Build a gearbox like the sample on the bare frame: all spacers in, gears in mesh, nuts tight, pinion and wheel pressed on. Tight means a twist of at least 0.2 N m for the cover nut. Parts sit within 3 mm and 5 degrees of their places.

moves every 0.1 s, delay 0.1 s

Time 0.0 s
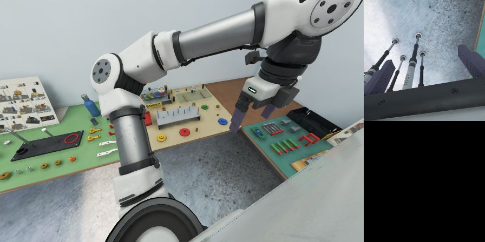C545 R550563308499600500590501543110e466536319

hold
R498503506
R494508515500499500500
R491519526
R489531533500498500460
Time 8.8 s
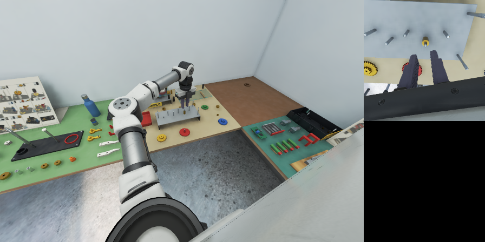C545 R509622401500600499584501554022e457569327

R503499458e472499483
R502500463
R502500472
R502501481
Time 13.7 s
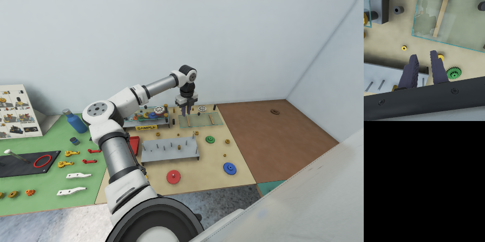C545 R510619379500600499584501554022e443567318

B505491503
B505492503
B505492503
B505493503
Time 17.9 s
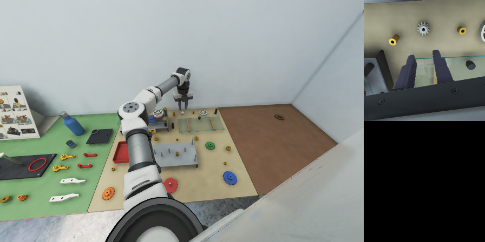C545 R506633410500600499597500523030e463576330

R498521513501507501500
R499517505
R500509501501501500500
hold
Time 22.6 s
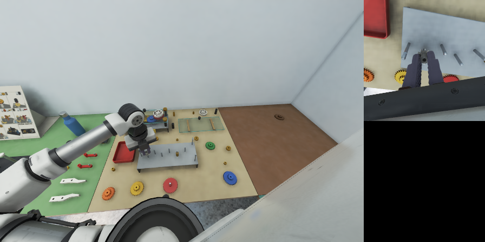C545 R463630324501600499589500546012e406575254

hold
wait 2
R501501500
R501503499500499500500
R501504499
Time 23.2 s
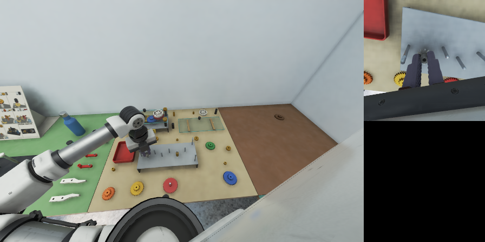C545 R463632324501600499589500546012e406577254

R500504500
R500505500
R500505500
R500505500
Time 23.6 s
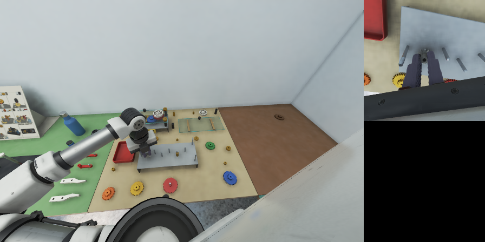C545 R463633323501600499589500546012e405578254

R500505500
R500504500
hold
hold
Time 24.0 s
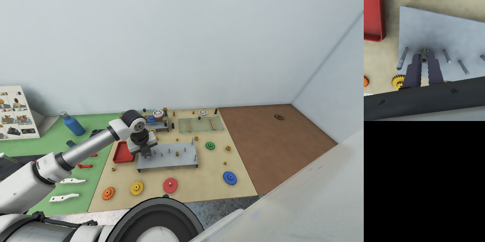C545 R463635323501600499589500546012e405578254

hold
R500502500
R500504500
R500505500
R500505501
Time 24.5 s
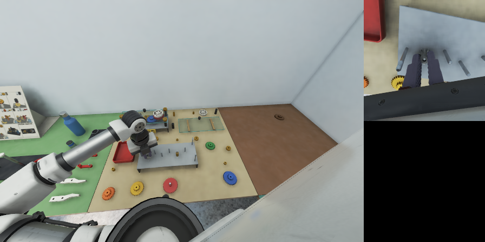C545 R463636323501600499589500546012e405579254

hold
hold
R500502501
R500498500
hold
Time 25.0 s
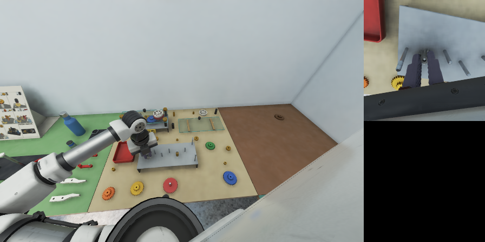C545 R463636323501600499589500546012e405579254

hold
R500498501500500500514
R500499501500500500510
hold
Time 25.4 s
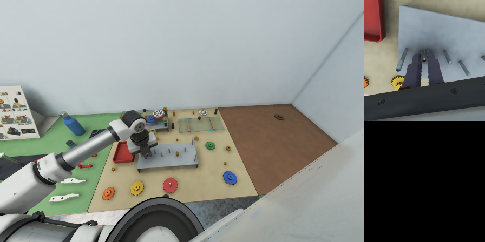C545 R463636323501600499589500546012e405579254

hold
hold
hold
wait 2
R500488500500501500500
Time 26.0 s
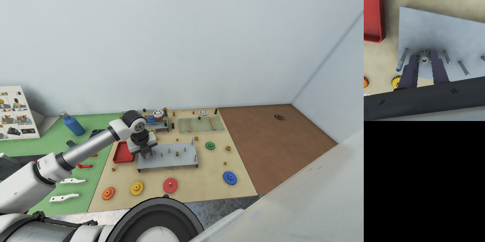C545 R463636323501600499589500546022e405578254

R501473502500502500500
R504462510500504500500
R507459520500505500500
R510464531500506500500
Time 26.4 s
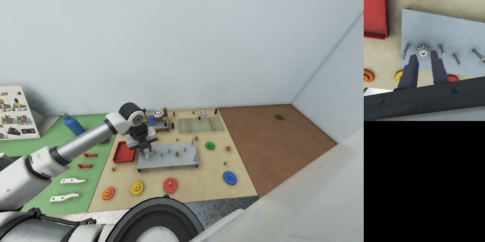C545 R464626325501600499590500544022e406573256

R513473541500506500508
R515484547500506500500
R516492550500506500500
R515497551500506500500
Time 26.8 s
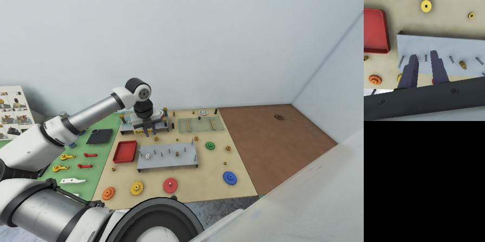C545 R469614342500600499594500535022e411566274

R515500551501506500500
R515501551501506500500
R515502551501506500500
R515502551501506500500
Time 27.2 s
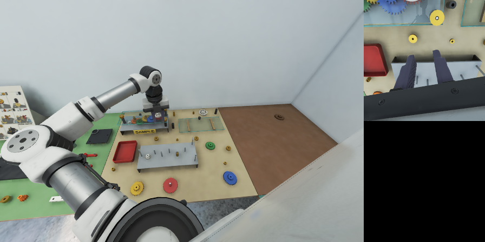C545 R475613361501600499596500528030e420565293

R515502551501506501500
R515503550501506501500
R515506550501506500500
R514513549501506500500
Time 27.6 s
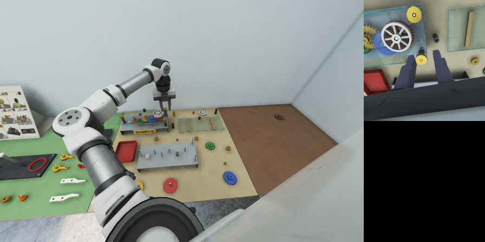C545 R483613385500600499598500518030e434566310

R513520547501505501500
R511530540501505501500
R509538531501506500500
R504540520501505500500
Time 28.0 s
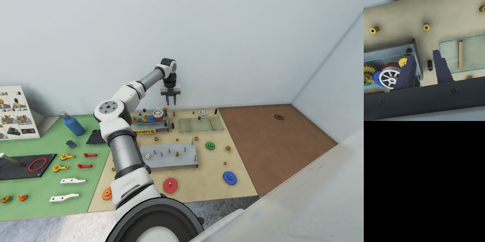C545 R489621405500600499600500510030e450570324

R501537511501504501500
R499529504501503501500
R500520501
R499510500
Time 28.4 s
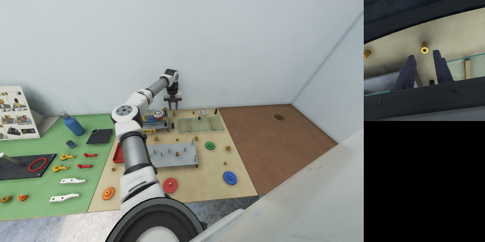C545 R490635410500600499600500504030e456577327

R500504500
hold
hold
R500505500
